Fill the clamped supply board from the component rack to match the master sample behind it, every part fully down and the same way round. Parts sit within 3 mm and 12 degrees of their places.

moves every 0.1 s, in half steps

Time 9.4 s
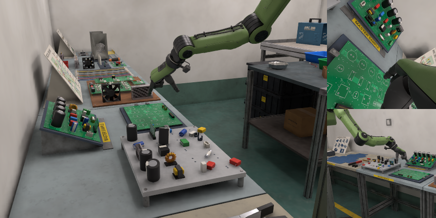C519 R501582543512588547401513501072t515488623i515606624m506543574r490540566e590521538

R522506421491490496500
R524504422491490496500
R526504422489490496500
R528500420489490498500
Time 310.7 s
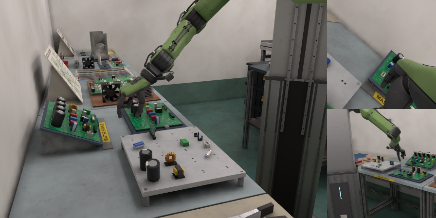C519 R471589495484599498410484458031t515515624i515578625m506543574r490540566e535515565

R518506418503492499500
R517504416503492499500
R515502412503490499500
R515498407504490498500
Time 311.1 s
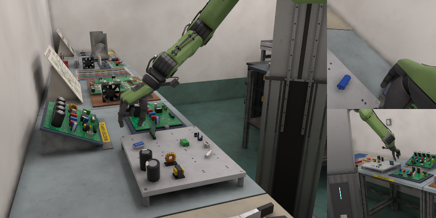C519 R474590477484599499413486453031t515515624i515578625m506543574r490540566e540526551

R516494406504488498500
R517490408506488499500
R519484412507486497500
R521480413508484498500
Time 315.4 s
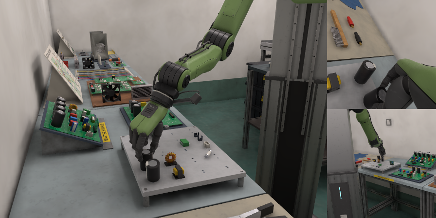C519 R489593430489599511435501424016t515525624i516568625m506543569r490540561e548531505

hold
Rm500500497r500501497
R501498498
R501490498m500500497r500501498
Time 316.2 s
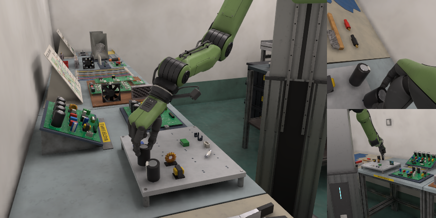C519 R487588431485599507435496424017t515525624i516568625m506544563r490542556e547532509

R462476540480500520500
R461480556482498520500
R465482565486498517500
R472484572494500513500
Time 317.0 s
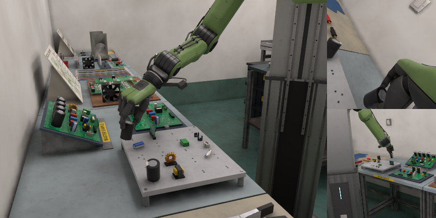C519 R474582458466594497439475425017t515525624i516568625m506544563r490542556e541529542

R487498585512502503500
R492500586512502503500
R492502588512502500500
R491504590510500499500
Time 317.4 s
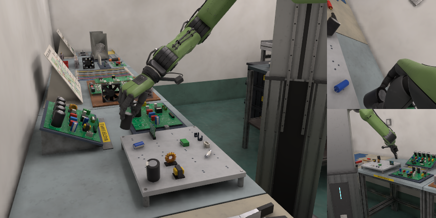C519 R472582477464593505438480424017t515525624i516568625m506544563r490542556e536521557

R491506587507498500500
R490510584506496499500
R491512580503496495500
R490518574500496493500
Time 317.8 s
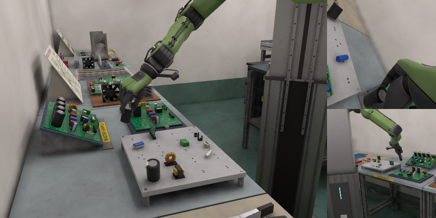C519 R470583494465593508440484422017t515525624i516568625m506544563r490542556e531509569

R490520570497494491500
R495520566496494488500
R501520565494494487500
R507522569497496483500
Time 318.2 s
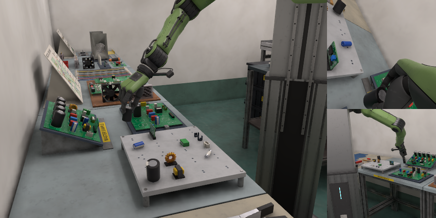C519 R469588508472596503442486420017t515525624i516568625m506544563r490542556e528500575

R513522575499500483500
R516520578502504482500
R520518580505506482500
R521514574509508487500
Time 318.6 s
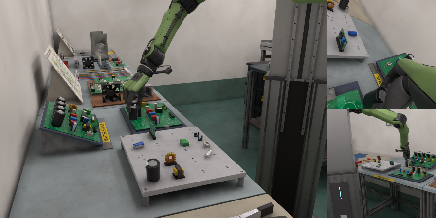C519 R473592524485599504440494421017t515525624i516568625m506544563r490542556e527493579

R519514565511508490500
R516512549509508494500
R513510535507506497500
R508504517
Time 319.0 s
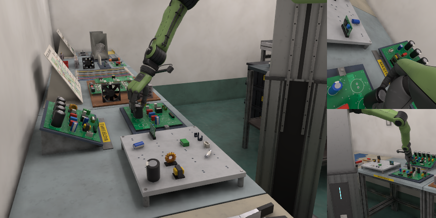C519 R476595535490599511435502424017t515525624i516568625m506544563r490542556e527489581

hold
R502498501500500500500
hold
hold
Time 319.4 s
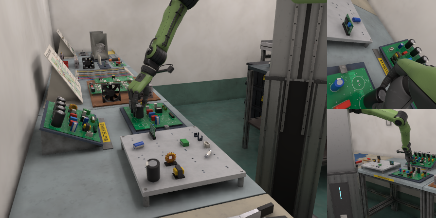C519 R476596536491599512435503424017t515525624i516568625m506544563r490542556e527489582

R500502500
R501504503
R502506504499500502500
R501506503
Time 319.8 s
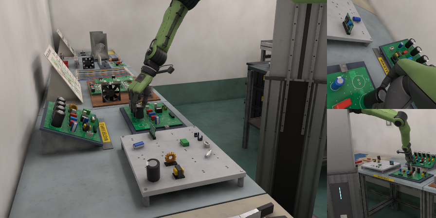C519 R476596537491599512435503424017t515525624i516568625m506544563r490542556e528490582

R502506501
hold
R502502501
hold
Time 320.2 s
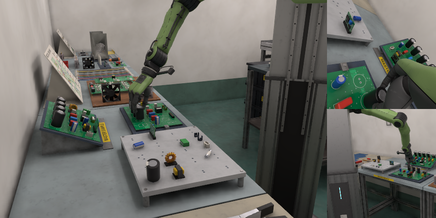C519 R477597537490599511435502424017t515525624i516568625m506544563r490542556e529491582

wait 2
R501500498
R501500496499502502500
R501502496
hold
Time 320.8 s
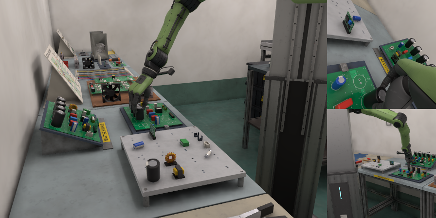C519 R477598536490599511435502424017t515525624i516568625m506544563r490542556e529492582

R500502500
R500502500
R500504500499500502500
R500504500
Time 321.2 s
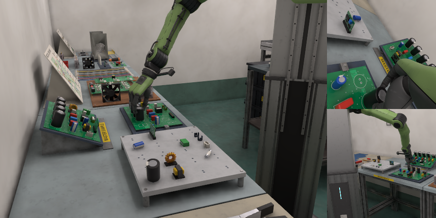C519 R477598537489599511435501424017t515525624i516568625m506544563r490542556e530493582

R503504499
R501504498
R501504498499500502500
hold
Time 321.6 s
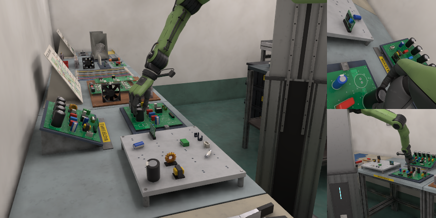C519 R477599537489599510435500424017t515524624i516568625m506544563r490542556e531495582

R500500500500500500500
Rt503520494i502481494m500501500r500501499
hold
hold
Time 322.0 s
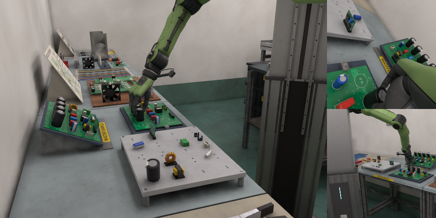C519 R477599537489599510435500424017t516524624i515568625m506545563r490543555e531495582

R500498500
hold
hold
hold
R501502498
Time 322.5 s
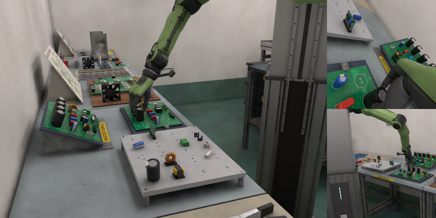C519 R477599537489599510435501424017t516524624i515568625m506545563r490543555e531495582

hold
R500502500
R500504500
hold
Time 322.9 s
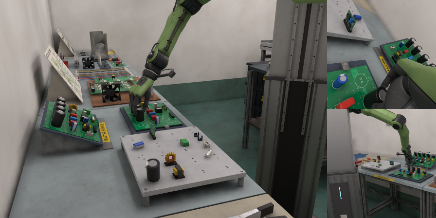C519 R477600537488599510435500424017t516524624i515568625m506545563r490543555e531495582

R500500500
R498500499
Rt501520495
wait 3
R498498499t500516496i502485496
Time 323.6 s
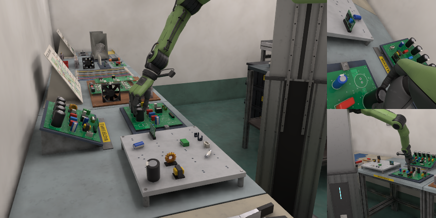C519 R477599537489599510434500424017t516524624i515568625m506545563r490543555e531495582

Rt500506499i501494499
R498498499t500499500i500501500
R498494499t500498500i500502500
R500488500499498497500t500498500i500503500
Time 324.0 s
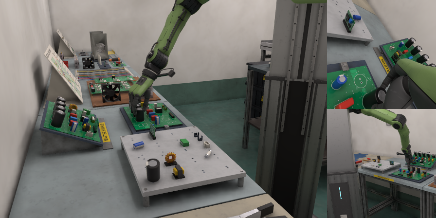C519 R476599537489599510435501424021t516522624i515569625m506545563r490543555e530494582

R499482502499498494500t500497500i500504500
R499476502498500492500t499494500i500507500m500499504r500498504
R500472500499500490500t499495500i500506500m500498507r500499505
R501480498498500492500m500498507r500500506
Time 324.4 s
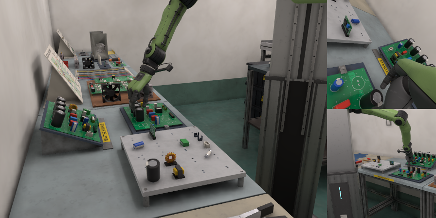C519 R476594537494599510435504424029t515517625i515576625m506544567r490542558e526487581

Rm500500506r500499506
Ri500501500m500500504
Rm500500503r500498504
hold
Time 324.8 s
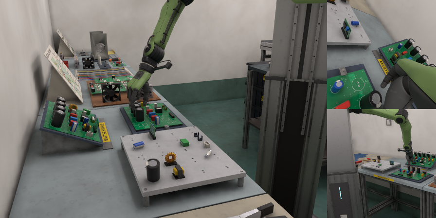C519 R477593537496600509435504424030t515515624i515577625m506543573r490540565e525485581

Rm500500501
R497496491501498503500
R488490475500496507500
R477484451498492513500
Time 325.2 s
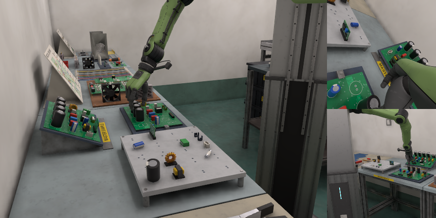C519 R475592533493599509437502423030t515515624i515578625m506543574r490540566e524486580

R468478429497488519500
R466474416496488524500
R472476415496490524500
R481484419496492524500
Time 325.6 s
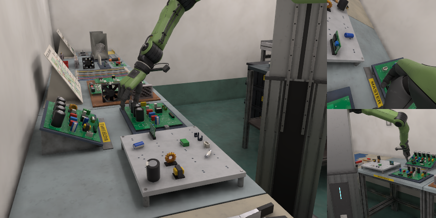C519 R468587516476597505444491418030t515515624i515578625m506543574r490540566e524491577

R489492421497494522500
R495498423500498519500
R502502425502500516500
R506506425501500513500
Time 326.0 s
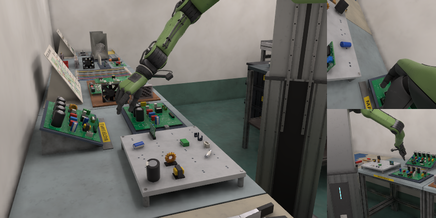C519 R467587501464593505446484417030t515515624i515578625m506543574r490540566e529504572

R509510424502502511500
R510510423505502508500
R511508421504502505500
R511506424505500503500
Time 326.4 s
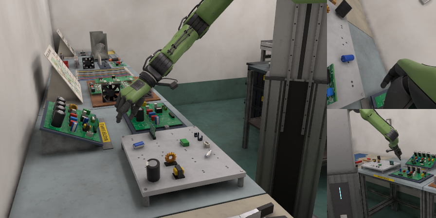C519 R469589485459591508446483417030t515515624i515578625m506543574r490540566e536519561

R511506421506500502500
R512506419507500500500
R514504416508498498500
R517504416511494498500
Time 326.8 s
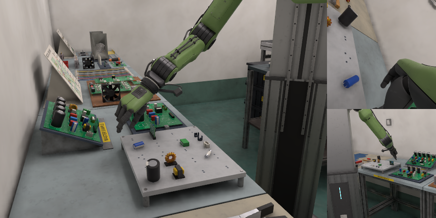C519 R472590468459590513447489416030t515515624i515578625m506543574r490540566e540528545

R517502416511494498500
R519498417510492495500
R521494416510490495500
R520490415512488496500
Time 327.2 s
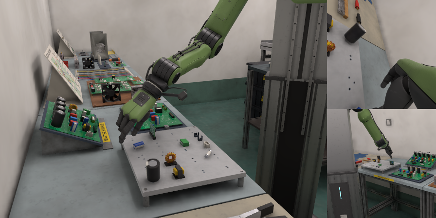C519 R475589451461590518452497412030t515515624i515578625m506543574r490540566e543532527

R517490416513488494500
R517488416514486493500
R523484417516482494500
R530480422516480494500
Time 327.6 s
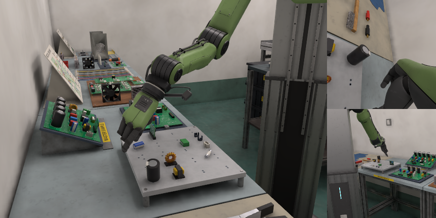C519 R479587434463590524463509408030t515515624i515578625m506543574r490540566e545530508

R533478424514480493500
R536476426514478493500
R542476429517476492500
R544480436517476492500
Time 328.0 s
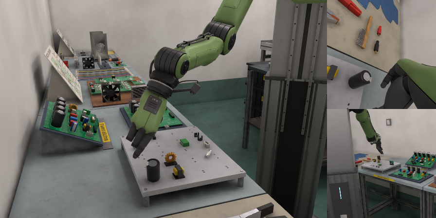C519 R487582419463589528479522405030t515515624i515578625m506543574r490540566e546524492

R542484446514478493500
R535490461510482495500
R527494473508486495500
R517498485504492498500
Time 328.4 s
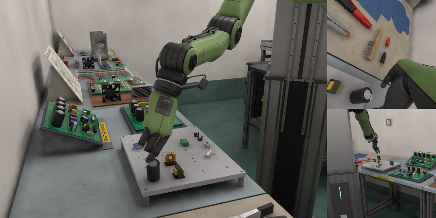C519 R494580411463588530492529405030t515515624i515578625m506543574r490540566e548519482

R509498494
R503500499
R500500500500500500500
hold
R501504498
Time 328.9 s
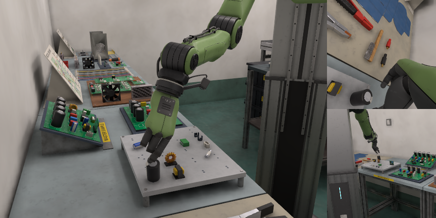C519 R494580411463588530493529405030t515515624i515578625m506543574r490540566e548519482

R500516500e500516500
R500528500e500532500
R500532500e500536500
R500520500
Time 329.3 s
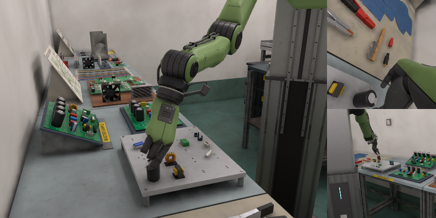C519 R494585411463588530493530405030t515515624i515578625m506543574r490540566e548524482

R500508500
hold
hold
hold
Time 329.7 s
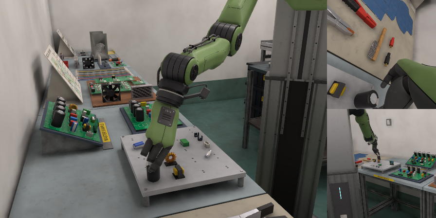C519 R494586411463588530493529405030t515515624i515578625m506543574r490540566e548524482

hold
R502504501t500501500
R502508504
R501512506
